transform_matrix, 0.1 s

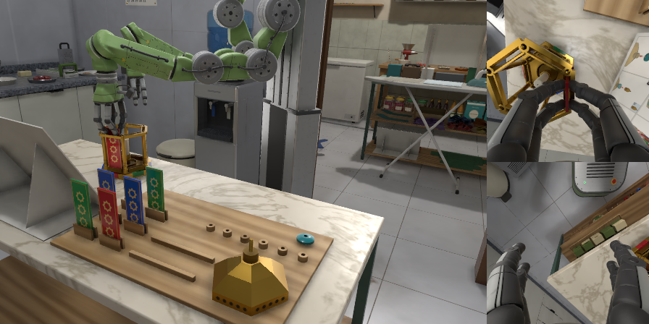R 451 -285 1001, 0 0 -100, 0 100 0, 126, tips 18 -74 147, 18 74 147, -18 74 147, -18 -74 147. L 598 92 982, -1 0 -100, 69 72 -1, 1, tips 18 7 147, 18 -10 147, -18 -9 147, -18 8 147. Base. Camera 716 1288 1315, -41 -84 -35, -90 43 3
right matrix: -1.000 0.000 -0.002 0.451 0.000 1.000 0.001 -0.285 0.002 0.001 -1.000 1.001; gripper: 0.126; thumb: 0.018 -0.074 0.147; index: 0.018 0.074 0.147; middle: -0.018 0.074 0.147; ring: -0.018 -0.074 0.147
left matrix: -0.724 0.689 -0.005 0.598 0.689 0.724 -0.004 0.092 0.001 -0.007 -1.000 0.982; gripper: 0.001; thumb: 0.018 0.007 0.147; index: 0.018 -0.010 0.147; middle: -0.018 -0.009 0.147; ring: -0.018 0.008 0.147
base: 0.000 0.000 0.000

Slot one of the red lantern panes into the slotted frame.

right matrix: -1.000 0.000 -0.001 0.451 0.000 1.000 0.000 -0.285 0.001 0.000 -1.000 1.001
left matrix: -0.724 0.689 -0.006 0.598 0.689 0.724 -0.004 0.092 0.001 -0.007 -1.000 0.983; gripper: 0.002; thumb: 0.018 0.007 0.146; index: 0.018 -0.010 0.146; middle: -0.018 -0.010 0.146; ring: -0.018 0.008 0.146
